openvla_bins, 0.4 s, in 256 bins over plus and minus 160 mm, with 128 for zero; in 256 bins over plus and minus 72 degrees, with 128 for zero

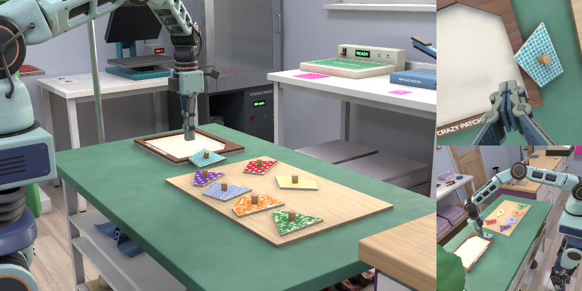R -82 -33 1571, 3 96 27, 46 23 -86, 0. Base. Camera 477, -4 -96 -28

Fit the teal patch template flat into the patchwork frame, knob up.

134 128 121 132 115 127 61 128 128 128
